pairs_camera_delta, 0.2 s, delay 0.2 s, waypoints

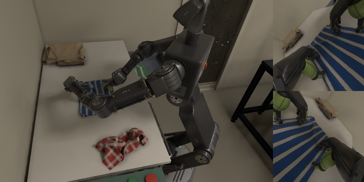R -182 11 1386, -8 74 67, -57 -58 58, 54, tips 15 13 124, 21 81 125, 4 82 125, -13 82 122, -27 84 110. L -346 33 1346, -7 74 67, -6 67 -74, 53, tips 15 -13 124, 21 -81 125, 4 -82 126, -13 -82 122, -28 -84 109. Base. Camera 1759, 6 -75 -66

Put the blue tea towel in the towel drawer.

R: position x=-1 y=+1 z=+2 grip=+1 thumb thumb_x=+0 thumb_y=+0 thumb_z=+0 index index_x=+0 index_y=+0 index_z=+0 middle middle_x=+0 middle_y=+0 middle_z=+0 ring ring_x=+0 ring_y=+0 ring_z=+0 little little_x=+0 little_y=-1 little_z=+0 | L: position x=+0 y=+2 z=+2 grip=+1 thumb thumb_x=+0 thumb_y=+0 thumb_z=+0 index index_x=+0 index_y=+0 index_z=+0 middle middle_x=+0 middle_y=+1 middle_z=+0 ring ring_x=+0 ring_y=+0 ring_z=+0 little little_x=+0 little_y=+0 little_z=+0 | base forward=+0 left=+0 turn_left=-0.1
